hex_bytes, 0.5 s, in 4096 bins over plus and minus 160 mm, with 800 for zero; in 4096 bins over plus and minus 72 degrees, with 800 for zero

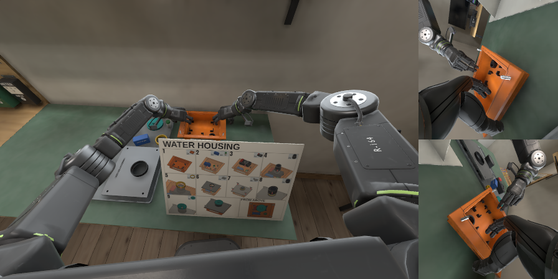R 71 541 519, 2 95 31, -100 0 6, 56, tips 13 5 104, 20 73 105, 5 74 105, -8 34 56, -18 33 50. L -131 542 530, 3 87 50, -100 0 6, 56, tips 13 -5 104, 20 -73 105, 5 -74 105, -8 -34 55, -17 -33 50. Base. Head -5 52. Camera 1436, 0 79 61, 100 0 0

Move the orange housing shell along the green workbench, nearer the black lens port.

8398018AE80080080067080082E8007F57D97FF7FF7C68018027FC80A80B8008018638018A38007F580064B8027DF8007F58278007FF8358018027FC8027F57FC800800800800800800
